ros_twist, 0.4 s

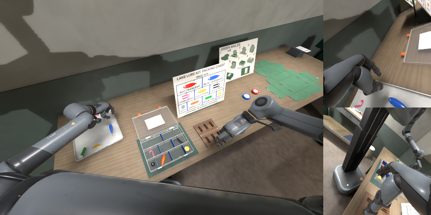R 376 -300 155, -6 5 -100, -50 86 7, 96, tips 17 -13 122, 29 105 124, 6 107 125, -13 40 66. L 478 372 108, 7 -5 -100, -98 18 -8, 8, tips 16 -29 124, 25 -63 125, 6 -44 75, -13 -40 67. Base. Head 6 54. Camera 123 8 728, 58 6 -81, 10 -99 0

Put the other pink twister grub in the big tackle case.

right_twist: {linear: {x: 0.000, y: 0.000, z: 0.000}, angular: {x: 0.00, y: 0.00, z: 0.00}}
right_gripper: {position: 0.096}
right_thumb: {thumb_x: 0.000, thumb_y: 0.000, thumb_z: 0.000}
right_index: {index_x: 0.000, index_y: 0.000, index_z: 0.000}
right_middle: {middle_x: 0.000, middle_y: 0.000, middle_z: 0.000}
right_ring: {ring_x: 0.000, ring_y: 0.000, ring_z: 0.000}
left_twist: {linear: {x: 0.046, y: 0.235, z: 0.005}, angular: {x: -0.01, y: 0.00, z: 0.17}}
left_gripper: {position: 0.008}
left_thumb: {thumb_x: 0.000, thumb_y: 0.000, thumb_z: 0.000}
left_index: {index_x: 0.000, index_y: 0.000, index_z: 0.000}
left_middle: {middle_x: 0.000, middle_y: 0.000, middle_z: 0.000}
left_ring: {ring_x: 0.000, ring_y: 0.000, ring_z: 0.000}
cmd_vel: {linear: {x: 0.000, y: 0.000}, angular: {z: 0.000}}
head: {pan: 0.00, tilt: 0.00}
